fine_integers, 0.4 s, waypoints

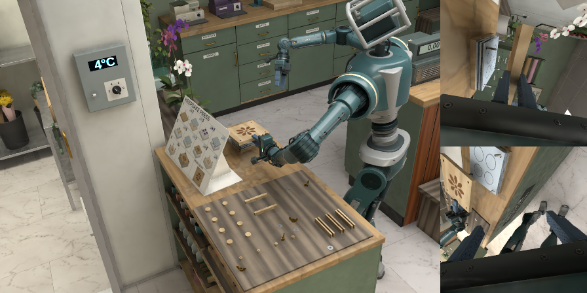R 526 -93 1069, -16 55 -82, 19 -80 -57, 110. L 455 276 982, 87 -48 -7, 6 -3 100, 15. Base. Camera -448 1700 2034, 52 -67 -54, -82 -57 -9
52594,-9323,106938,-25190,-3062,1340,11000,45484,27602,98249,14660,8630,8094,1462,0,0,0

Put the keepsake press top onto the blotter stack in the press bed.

52580,-9334,106913,-25182,-3064,1337,11000,50945,19912,96361,14031,8746,8542,46,-4,-23,2
